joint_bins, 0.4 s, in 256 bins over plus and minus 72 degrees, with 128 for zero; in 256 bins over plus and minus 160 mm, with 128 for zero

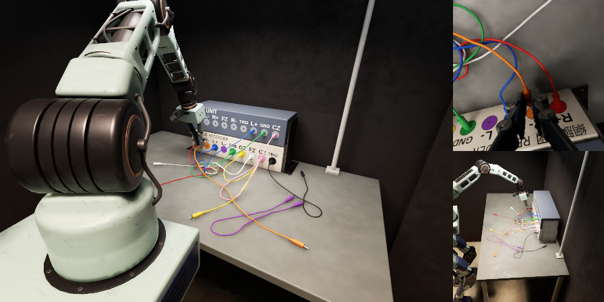R joints -23 56 -7 70 -7 39 34, 711 174 80, 32 -8 -94, 19 98 -2, 11. Torso joints 347. Base. Camera -157 -224 444, 88 28 -39, 31 -95 3

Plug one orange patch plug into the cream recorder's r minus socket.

129 132 128 123 128 128 127 0 128 128 128 128
